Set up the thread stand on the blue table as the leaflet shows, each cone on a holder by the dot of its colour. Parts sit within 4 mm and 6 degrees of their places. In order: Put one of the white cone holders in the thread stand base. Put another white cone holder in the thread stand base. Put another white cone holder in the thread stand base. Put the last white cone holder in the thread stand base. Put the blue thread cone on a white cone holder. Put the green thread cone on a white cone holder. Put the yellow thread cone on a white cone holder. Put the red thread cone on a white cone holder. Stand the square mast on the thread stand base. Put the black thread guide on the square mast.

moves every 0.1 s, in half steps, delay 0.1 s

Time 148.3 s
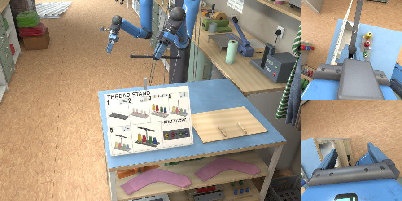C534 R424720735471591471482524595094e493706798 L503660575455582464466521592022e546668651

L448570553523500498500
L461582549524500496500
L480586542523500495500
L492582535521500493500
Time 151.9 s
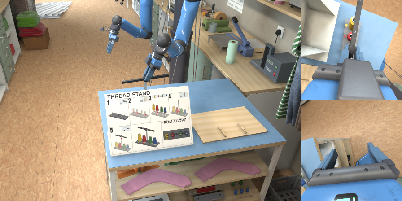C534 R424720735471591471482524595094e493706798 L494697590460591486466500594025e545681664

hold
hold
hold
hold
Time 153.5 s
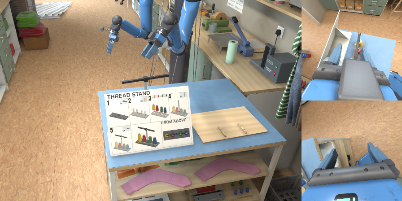C534 R424720735471591471482524595094e493706798 L493662588444569455463528589060e546681663

hold
hold
hold
hold
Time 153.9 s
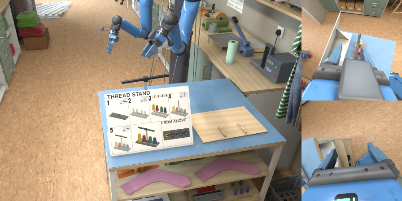C534 R424720735471591471482524595094e493706798 L493662588443569455463528589060e546681664

hold
hold
hold
hold
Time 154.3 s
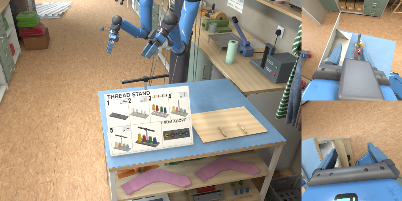C534 R424720735471591471482524595094e493706798 L493662588443569455463528589060e546681664

done
